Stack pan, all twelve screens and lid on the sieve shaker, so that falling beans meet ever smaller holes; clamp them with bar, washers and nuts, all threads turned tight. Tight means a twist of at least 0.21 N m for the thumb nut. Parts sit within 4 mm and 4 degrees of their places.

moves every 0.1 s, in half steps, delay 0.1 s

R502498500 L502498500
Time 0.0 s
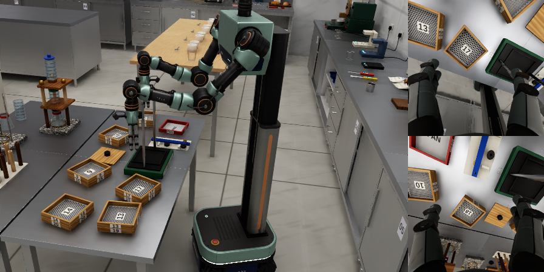C527 R421701754500600500520500402126t500425646i512574647m488574647e495668770 L424701637500600500480500598126t500575645i512426647m488426647e501657650

R506502510500506500500 L511508496
R515506526500514500500 L525524489
R523512544500524500500 L547544484498498502500
R527516555500532502500 L564558479498496502500
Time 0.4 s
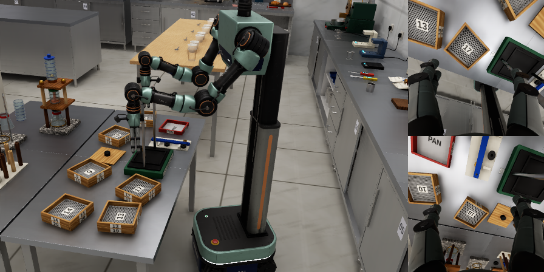C527 R423702758500600500514500401126t500425646i512574647m488574647e496669772 L427704635500600500480500598126t500575645i512426647m488426647e503658650

R529520562500536500500 L577566478498496500500
R529520562500538500500 L579564476498498500500
R529520562500538500500 L587562476496498499500
R528518561500536500500 L589556477496498501500
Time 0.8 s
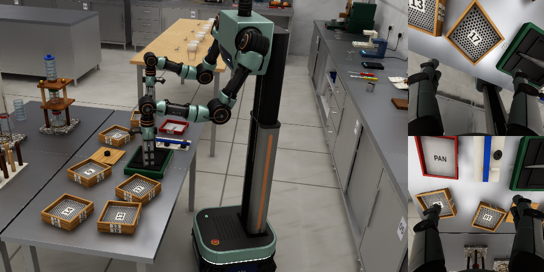C527 R429706770500600500487500401126t500425646i512574647m488574647e503669787 L442718631500600498477502597126t500575645i512426647m488426647e518667648

R529520562500536500500 L595554480496500499500
R529520562500536500500 L596548482496502499500
R531520562500536500500 L600542485494502499500
R531520564500538500500 L603538488494502499500
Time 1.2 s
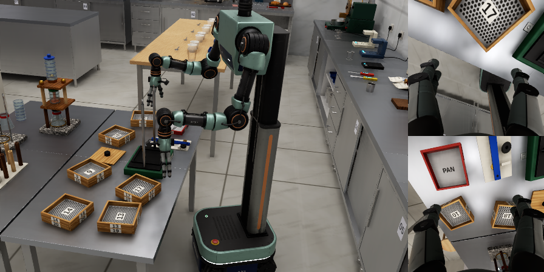C527 R434711784500600500461500408126t500425646i512574647m488574647e509666803 L462729626500600495478505597126t500575645i512426647m488426647e537673646

R529518562500538500500 L602530492496504499500
R528518561500536500500 L606524495496506499500
R529520562500536500500 L609518497496508499500
R529520562500536500500 L608512503498508500500
